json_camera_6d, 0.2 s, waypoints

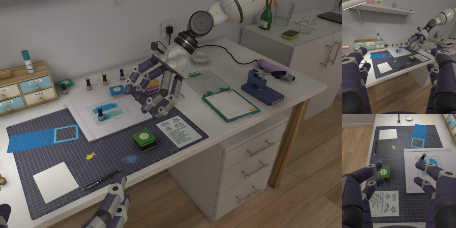R -103 -48 1008, -61 79 11, -54 -50 68, 107, tips 29 -67 235, 29 66 235, -29 67 234, -29 -67 235. L -212 162 526, -9 -54 84, 100 -7 6, 202, tips 29 117 235, 29 -117 234, -29 -117 234, -29 117 234. Camera 1453, 0 -80 -60
{"right": {"position": [-0.103, -0.048, 1.008], "rotation": [-0.587, -0.351, -0.730, -0.538, -0.505, 0.675], "gripper": 0.107, "thumb": [0.029, -0.067, 0.235], "index": [0.029, 0.066, 0.235], "middle": [-0.029, 0.067, 0.234], "ring": [-0.029, -0.067, 0.235]}, "left": {"position": [-0.212, 0.162, 0.526], "rotation": [-0.026, -0.841, -0.541, 0.996, -0.070, 0.061], "gripper": 0.202, "thumb": [0.029, 0.117, 0.235], "index": [0.029, -0.117, 0.234], "middle": [-0.029, -0.117, 0.234], "ring": [-0.029, 0.117, 0.234]}}

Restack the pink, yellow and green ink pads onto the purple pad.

{"right": {"position": [-0.102, -0.009, 0.975], "rotation": [-0.587, -0.346, -0.732, -0.546, -0.498, 0.674], "gripper": 0.107, "thumb": [0.029, -0.066, 0.235], "index": [0.029, 0.067, 0.235], "middle": [-0.029, 0.067, 0.234], "ring": [-0.029, -0.067, 0.234]}, "left": {"position": [-0.213, 0.162, 0.526], "rotation": [-0.026, -0.841, -0.541, 0.996, -0.070, 0.061], "gripper": 0.202, "thumb": [0.029, 0.117, 0.235], "index": [0.029, -0.117, 0.234], "middle": [-0.029, -0.117, 0.234], "ring": [-0.029, 0.117, 0.234]}}
